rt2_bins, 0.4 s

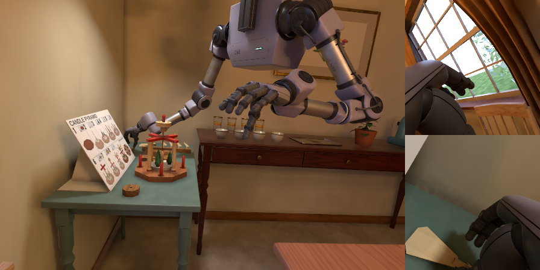R 382 -620 53, -1 -27 -96, 55 -81 22, 37, tips 15 20 124, 23 72 125, 5 72 125, -11 40 66, -27 37 59. L 389 333 342, 61 -1 -79, -77 -26 -59, 96, tips 15 12 123, 26 -105 124, 5 -106 125, -16 -106 122, -40 -102 103. Base. Camera 715 705 406, -52 -83 -20, -85 52 7

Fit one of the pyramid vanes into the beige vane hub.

0 118 124 128 99 113 138 192 128 132 128 128 125 128 128 125 128 128 128 128 128 128 128 128 128 128 128 128 128 0 128 128 128 128 128 128 128 128 128 128 128 128 128 128 128 128 128 128
